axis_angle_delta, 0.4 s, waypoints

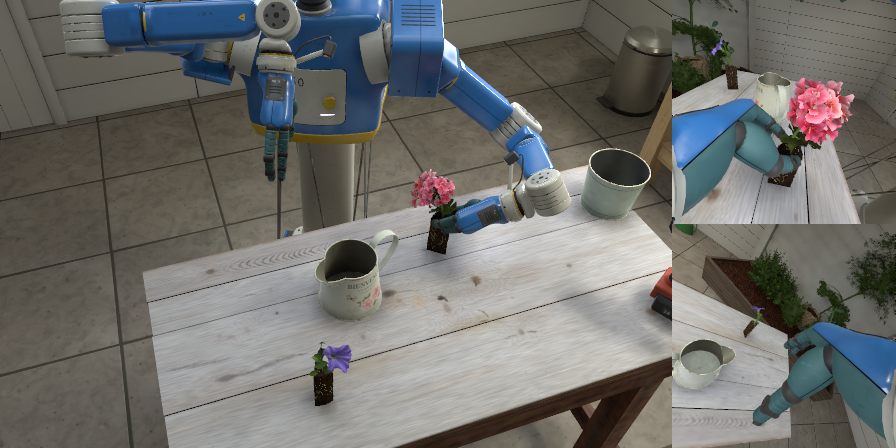R 442 5 340, 0 0 -100, 100 0 0, 96, tips 15 -12 123, 21 106 124, 4 106 125. L 330 308 98, -49 -59 -64, -77 64 0, 14, tips 15 -26 124, 16 -65 125, 7 -44 66. Base. Camera 1280 200 1031, -69 -9 -71, -12 99 0

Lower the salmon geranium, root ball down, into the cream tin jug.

left position: -0.2 0.0 0.1; gripper: 0.0; thumb: 0.1 -0.9 -0.2; index: 0.1 0.9 -0.3; middle: 0.0 -0.1 -0.2
base: 0.0 0.0 0.0
